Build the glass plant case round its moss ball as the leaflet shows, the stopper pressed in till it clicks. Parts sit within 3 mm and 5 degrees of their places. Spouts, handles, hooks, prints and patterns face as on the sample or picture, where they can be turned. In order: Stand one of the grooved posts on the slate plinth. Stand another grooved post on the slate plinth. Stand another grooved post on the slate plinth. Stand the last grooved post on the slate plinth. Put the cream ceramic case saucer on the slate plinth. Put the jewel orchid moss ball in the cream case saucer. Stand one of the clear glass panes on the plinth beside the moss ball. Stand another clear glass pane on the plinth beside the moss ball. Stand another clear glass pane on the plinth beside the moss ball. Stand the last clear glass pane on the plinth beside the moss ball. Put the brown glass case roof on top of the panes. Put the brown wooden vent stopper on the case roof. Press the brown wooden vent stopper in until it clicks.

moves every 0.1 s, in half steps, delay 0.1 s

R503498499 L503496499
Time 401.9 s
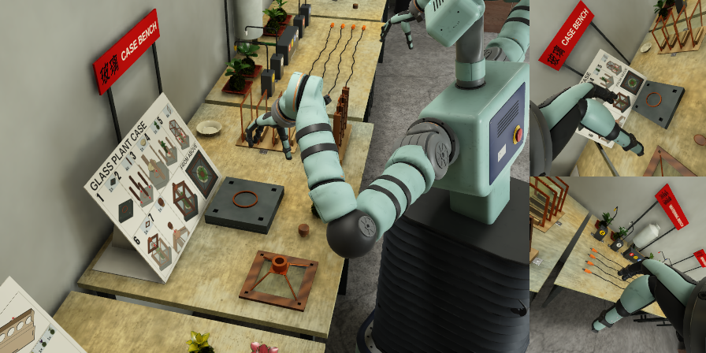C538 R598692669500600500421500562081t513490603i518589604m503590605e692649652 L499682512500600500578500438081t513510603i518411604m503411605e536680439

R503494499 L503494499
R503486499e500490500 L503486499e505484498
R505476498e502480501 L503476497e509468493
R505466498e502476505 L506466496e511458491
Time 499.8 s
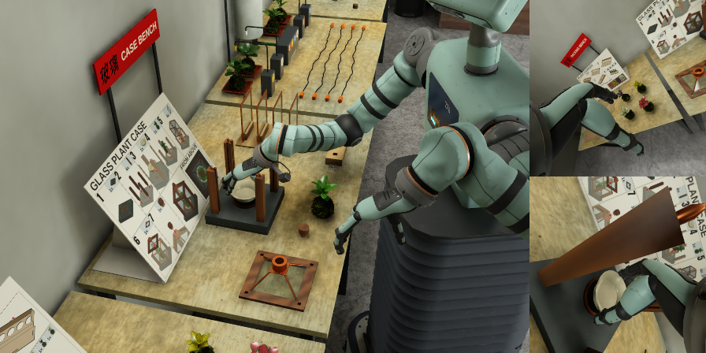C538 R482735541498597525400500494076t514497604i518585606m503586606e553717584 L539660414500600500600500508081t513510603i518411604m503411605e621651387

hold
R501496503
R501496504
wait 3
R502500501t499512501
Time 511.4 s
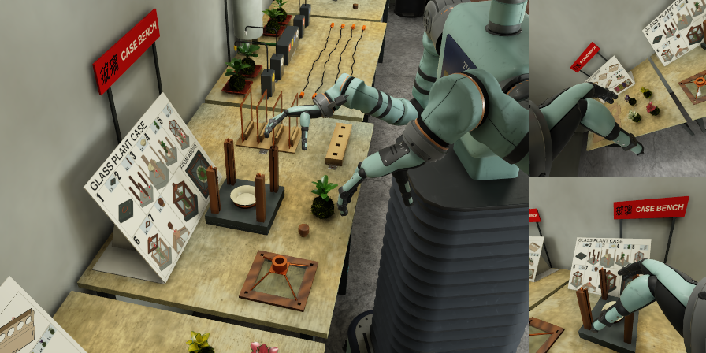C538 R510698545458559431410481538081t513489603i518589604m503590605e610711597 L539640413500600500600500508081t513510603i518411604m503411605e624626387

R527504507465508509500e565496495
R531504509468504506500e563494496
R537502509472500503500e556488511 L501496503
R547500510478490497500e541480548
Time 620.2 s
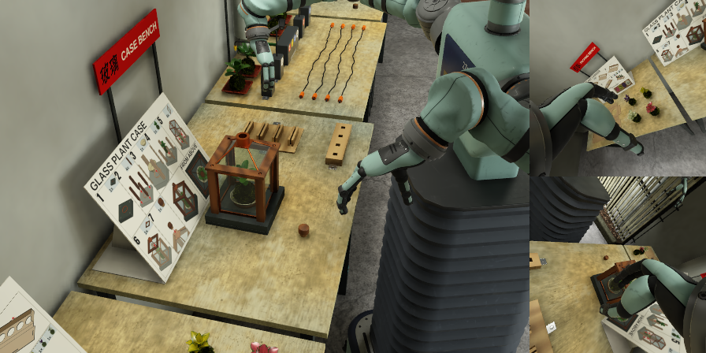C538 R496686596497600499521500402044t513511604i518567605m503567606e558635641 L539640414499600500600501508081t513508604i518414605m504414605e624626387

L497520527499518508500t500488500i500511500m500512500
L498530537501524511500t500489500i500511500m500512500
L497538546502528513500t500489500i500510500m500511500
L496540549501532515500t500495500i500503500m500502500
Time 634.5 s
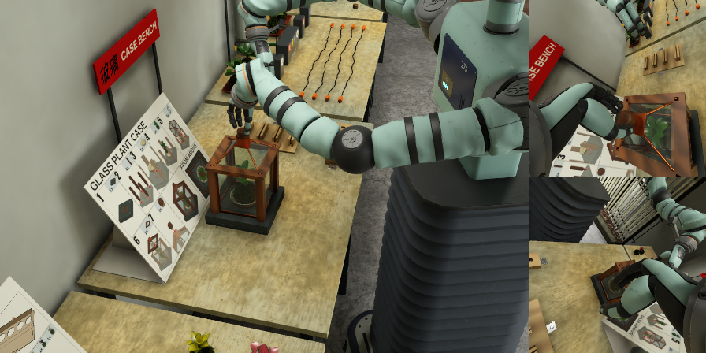C538 R496686597497600499521500402044t513511604i518567605m503567606e558635641 L482686543500600499548499413030t512482604i517440605m503440605e540653468

L503486497t500496500i500505500m500505500
Lt500496500i500505500m500505500
L503496499i500505500m500505500
Lt500496500i500505500m500505500
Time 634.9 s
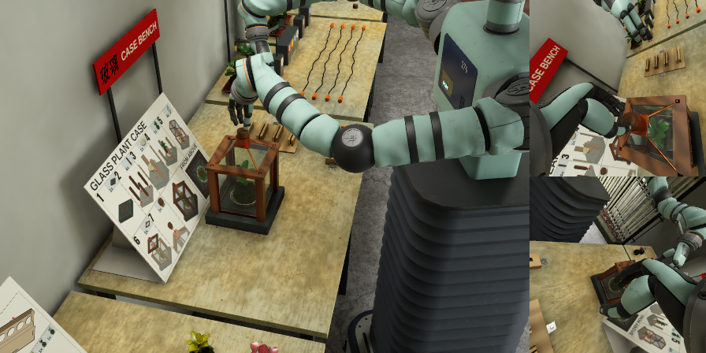C538 R496686597497600499521500402044t513511604i518567605m503567606e558635641 L482684543500600500548500413018t512477604i517446605m503446605e540652468

Lt500496500i500505500m500505500
Lt500496500i500506500m500505500
Lt500496500i500506500m500505500
Lt500496500i500506500m500505500
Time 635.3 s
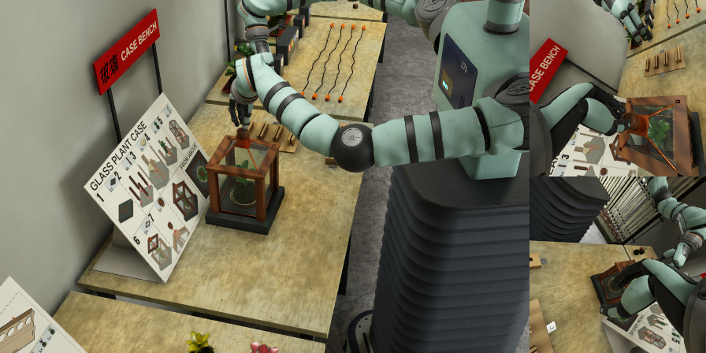C538 R496686597497600499521500402044t513511604i518567605m503567606e558635641 L482684543500600500548500413008t513473604i517452606m503452605e540652468

Lt500496500i500505500m500505500
Lt500496500m500504500
Lt500496500
L503500497t500496500
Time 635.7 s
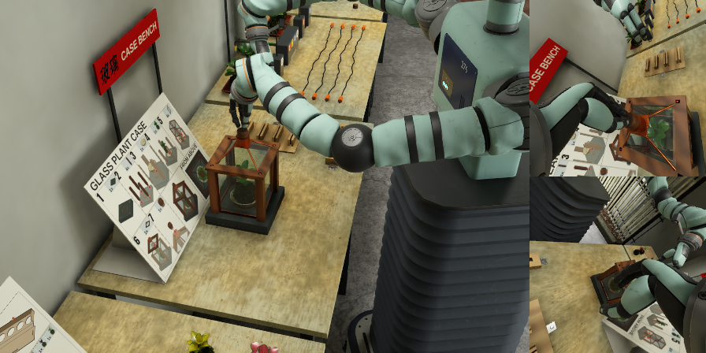C538 R496686597497600499521500402044t513511604i518567605m503567606e558635641 L482684543500600500548500413000t513468604i518458606m503457606e540652468

L504502495t500495500
L503506492t500496499i500503499m500502499
L503512492t501496498
L504516495t501497498i500503499
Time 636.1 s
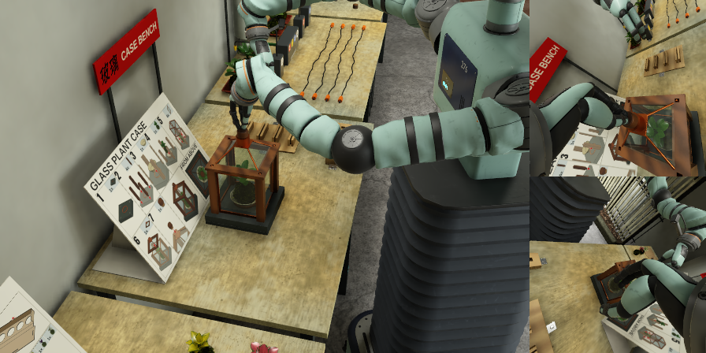C538 R496686597497600499521500402044t513511604i518567605m503567606e558635641 L482686542500600500548500412000t512466605i518458605m503459605e540654467

L503520497t501493497i499505498m501502499
R501498498 L501522498t502485495i499509496m501504498
L501524498t503480492i498513494m501506497
hold
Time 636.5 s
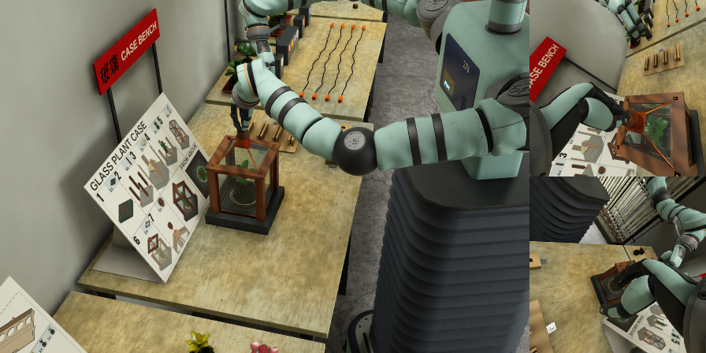C538 R497686596497600499521500402044t513511604i518567605m503567606e558635641 L482687542500600500548500413000t511464603i518460605m504460604e540654468

hold
L497524501t504484493i497509496
Li497508496m500505497
hold
L498528499
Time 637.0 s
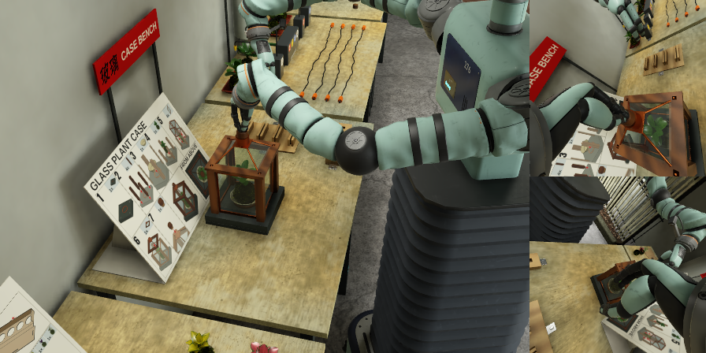C538 R497686596497600499521500402044t513511604i518567605m503567606e558635641 L482687542500600500548500412000t511463603i518462604m504459604e540654468

L498530499t504484493i498510495
L497532501
hold
L497522501
L497510501
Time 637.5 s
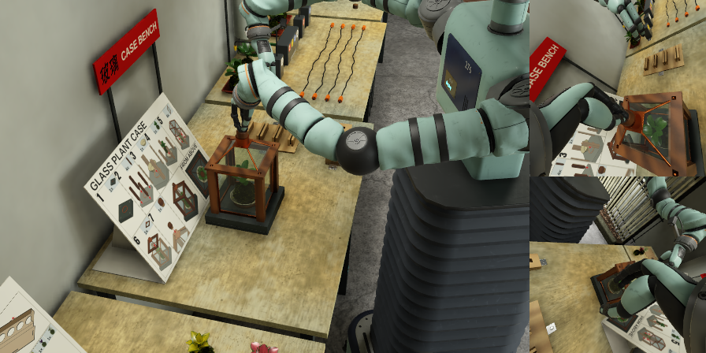C538 R497686596497600499521500402044t513511604i518567605m503567606e558635641 L482687542499600500548500413000t510462603i518462604m503459604e540654468

L497496501t504492496i499502498m500500499
L498484499t503509501i501487502m500486502
L503476499t502523502i501478502m500479502
L508478496t502524502i500479501m500483501
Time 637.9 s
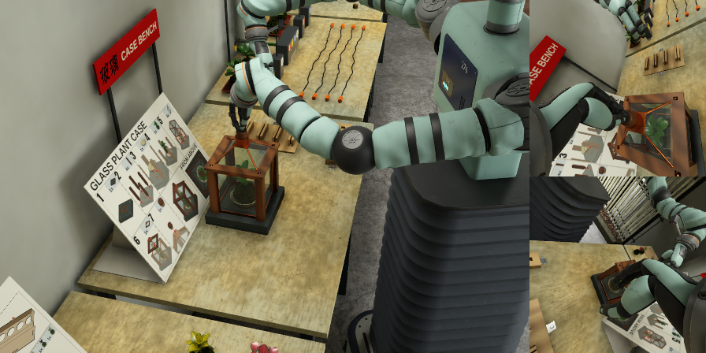C538 R496687597497600499521500402044t513511604i518567605m503567606e558635641 L481685542500600500548500413000t512465603i518455605m503452605e540653468

L508486496i499483500m500486500
Li499491499
hold
L501498498
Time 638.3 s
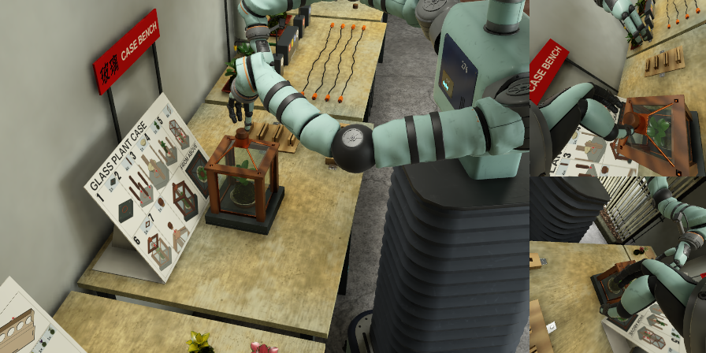C538 R497686596497600499521500402044t513511604i518567605m503567606e558635641 L482683542500600500548500413038t513486604i518435606m503435606e540652467

Lt500501500
hold
hold
hold
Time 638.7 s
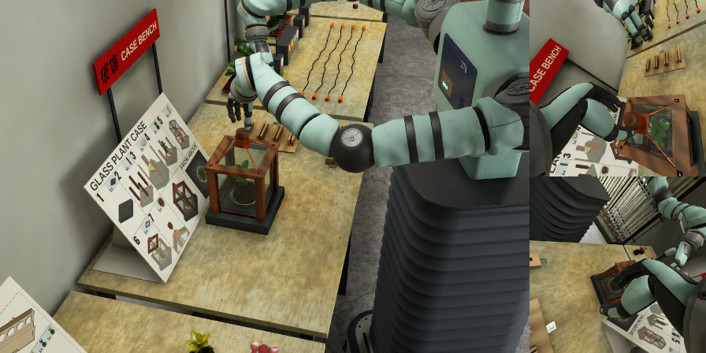C538 R496686597497600499521500402044t513511604i518567605m503567606e558635641 L482683542500600500548500413040t513487604i518434605m503434606e540652467

hold
L503502499
L502508501
L502516501
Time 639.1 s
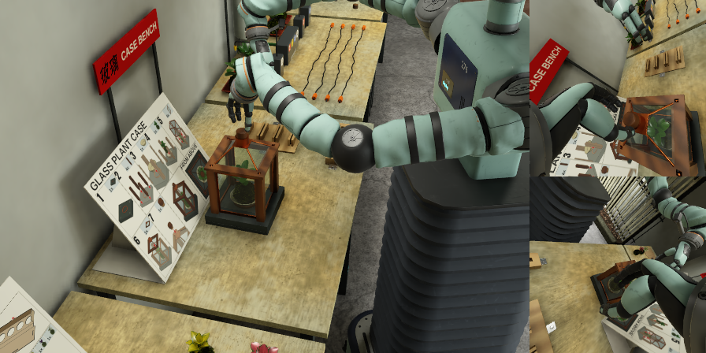C538 R496686597497600499521500402044t513511604i518567605m503567606e558635641 L482684542500600500548500413040t513487604i518434605m503434606e540653468

L503520499
L503520497
L503516497
L503508499
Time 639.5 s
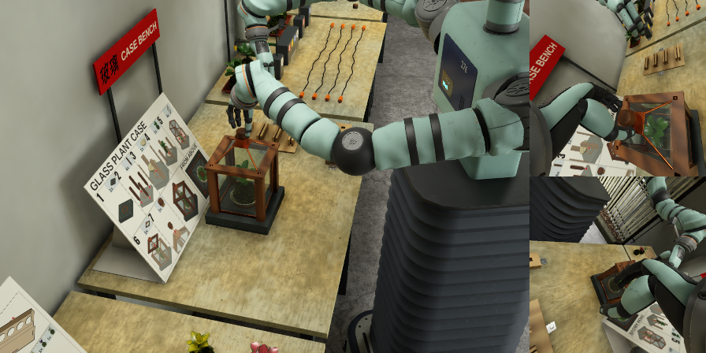C538 R496686597497600499521500402044t513511604i518567605m503567606e558635641 L481689542500600500548500413040t513487604i518434605m503434606e541655468

hold
hold
Lt500497500i500503500m500504499
Lt500495500i500505500m500506499
Lt500495500
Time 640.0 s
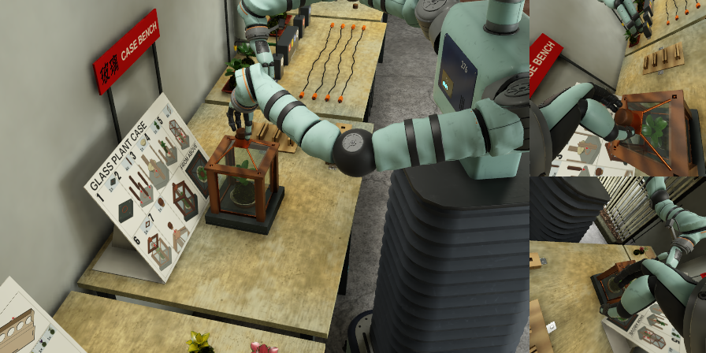C538 R496686597497600499521500402044t513511604i518567605m503567606e558635641 L481690542500600500548500412038t513486604i518436605m503436605e541655468

Lt500495500i500505500m500505500
Lt500496500i500505500m500504500
Lt500496500i500505500m500504500
Lt500496500i500505500m500504500
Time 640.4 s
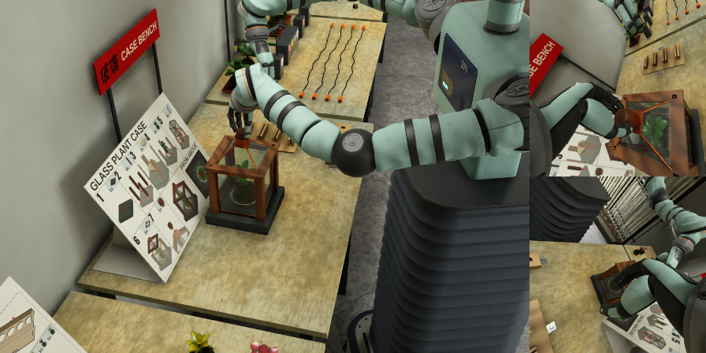C538 R496686597497600499521500402044t513511604i518567605m503567606e558635641 L481690542500600500548500413025t513480604i518442605m503443605e541655468

Lt500496500i501500500m500504500
Lt500498500i500502500m501500500
Lt500492498i500506498m500501499
Lt501486496i499510497m500503498
Lt501489497i499508498
Lt501489497i499509498m500505499
hold
Lt501488497
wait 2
L503498497t501487496i500509497
hold
L503494497t501486496i500510497
L503492497
